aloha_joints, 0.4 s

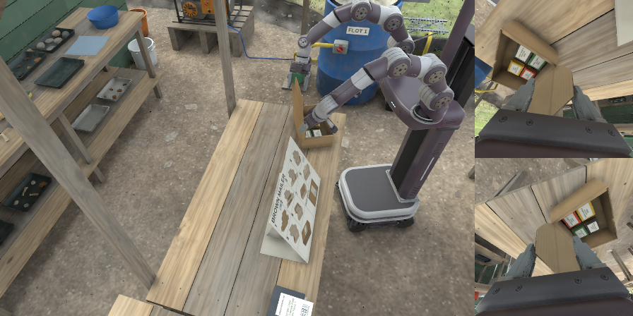R joints 6 31 25 75 36 45 -93, 565 -145 184, 20 39 -90, -89 46 0, 72. L joints 5 30 27 74 36 45 -93, 563 147 183, 20 -39 -90, 89 46 0, 72. Torso joints 776. Base. Camera 874 1232 1288, 2 -65 -76, -99 7 -8
[0.094, 0.521, 0.475, 1.287, 0.621, 0.779, -1.615, 0.77, 0.099, 0.542, 0.439, 1.302, 0.624, 0.780, -1.628, 0.77, 0.776, 0.000, 0.000, 0.000]

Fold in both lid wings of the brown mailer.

[0.071, 0.587, 0.480, 1.242, 0.626, 0.765, -1.634, 0.32, 0.075, 0.600, 0.449, 1.263, 0.632, 0.755, -1.655, 0.32, 0.776, 0.000, 0.000, 0.000]
